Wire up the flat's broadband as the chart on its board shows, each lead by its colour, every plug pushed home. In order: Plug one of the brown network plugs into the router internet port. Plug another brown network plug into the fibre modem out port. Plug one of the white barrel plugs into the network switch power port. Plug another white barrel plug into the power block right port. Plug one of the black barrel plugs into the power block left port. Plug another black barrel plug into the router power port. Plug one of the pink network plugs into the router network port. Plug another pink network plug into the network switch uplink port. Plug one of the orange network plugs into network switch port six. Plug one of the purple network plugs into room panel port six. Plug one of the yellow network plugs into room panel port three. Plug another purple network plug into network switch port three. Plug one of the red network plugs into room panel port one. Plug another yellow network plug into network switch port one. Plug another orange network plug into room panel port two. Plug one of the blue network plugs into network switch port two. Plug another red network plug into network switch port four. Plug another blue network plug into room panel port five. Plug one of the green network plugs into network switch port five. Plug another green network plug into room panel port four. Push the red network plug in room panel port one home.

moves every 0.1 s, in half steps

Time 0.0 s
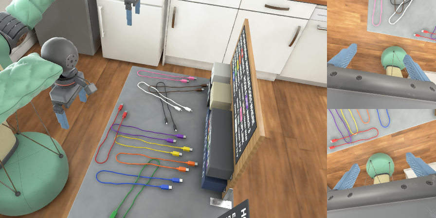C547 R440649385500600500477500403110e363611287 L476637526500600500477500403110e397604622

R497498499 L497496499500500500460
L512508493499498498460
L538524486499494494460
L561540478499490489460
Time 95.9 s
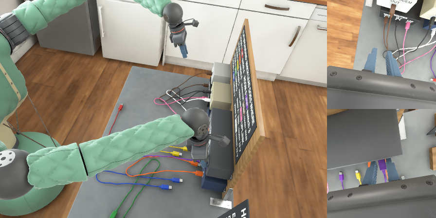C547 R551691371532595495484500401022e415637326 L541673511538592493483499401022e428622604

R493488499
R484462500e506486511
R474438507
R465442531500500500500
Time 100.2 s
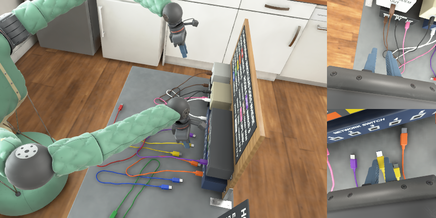C547 R542712406531595495483500402014e421643336 L540672511539592493483500402022e428621604

R506402494
R512408493
R524418489500498500500
R533444489
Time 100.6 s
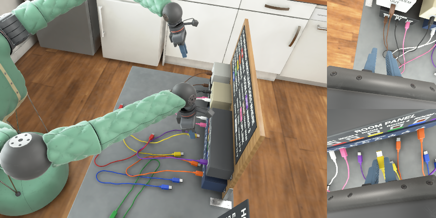C547 R545693404530595495483500401014e421635338 L540672511539592493483500402022e428621604

R535476490
R528496494
hold
R501498497
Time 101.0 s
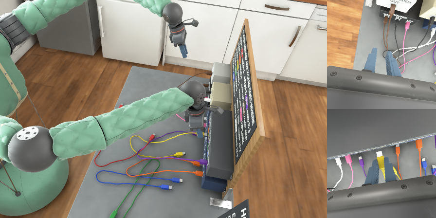C547 R551691403530595495483500401014e424635343 L540672511538592493483499402022e428621604

hold
hold
hold
hold
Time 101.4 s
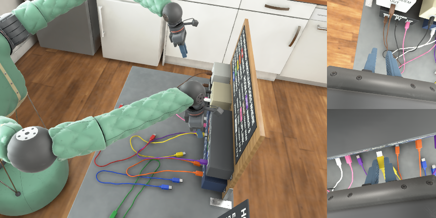C547 R551691403531595495483500401014e423635342 L540672511539592493483500402022e428621604

R497496499
hold
hold
R501496497
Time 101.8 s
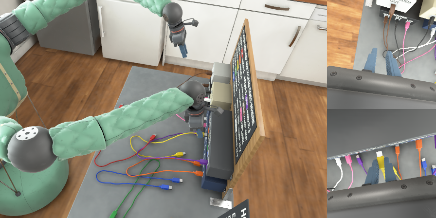C547 R551691403531595495483500401014e423635342 L540672511539592493483499402022e428621604

R505496497
R508496498
R508496498499498498500
R508496498
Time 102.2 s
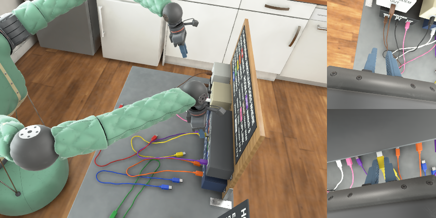C547 R553691403531595495484500401014e424635344 L540672511538592493483499402022e428621604

R510496497
R511496496
R511496496
R513496495
